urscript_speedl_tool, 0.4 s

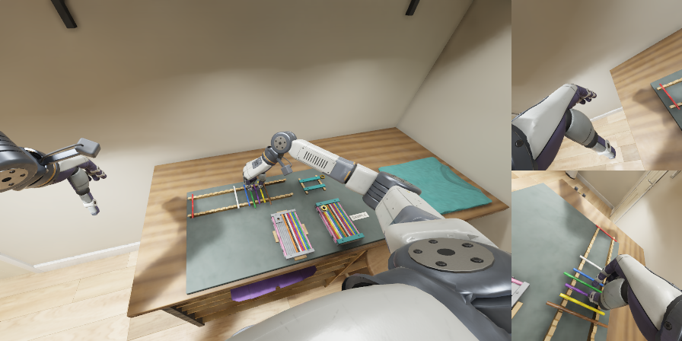R -4 561 457, 2 100 1, -98 2 -18, 2, tips 15 34 125, 16 59 126, 7 44 74, -10 41 66, -21 39 60. L -391 362 284, 0 100 0, 42 0 -91, 96, tips 15 12 123, 21 -106 124, 4 -106 125, -13 -107 122, -28 -104 102. Base. Camera 1431, 0 71 70, 100 0 0

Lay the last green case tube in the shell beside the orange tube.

speedl(in_tool([-0.059, 0.034, 0.034, -0.02, 0.03, 0.00]), a=5) # right
rq_move(250) # right
set_thumb([0.000, 0.000, 0.000]) # right
set_index([0.000, 0.000, 0.000]) # right
set_middle([0.000, 0.000, 0.000]) # right
set_ring([0.000, 0.000, 0.000]) # right
set_little([0.000, 0.000, 0.000]) # right
speedl(in_tool([0.000, 0.000, 0.000, 0.00, 0.00, 0.00]), a=5) # left
rq_move(0) # left
set_thumb([0.000, 0.000, 0.000]) # left
set_index([0.000, 0.000, 0.000]) # left
set_middle([0.000, 0.000, 0.000]) # left
set_ring([0.000, 0.000, 0.000]) # left
set_little([0.000, 0.000, 0.000]) # left
set_base([0.000, 0.000, 0.000])
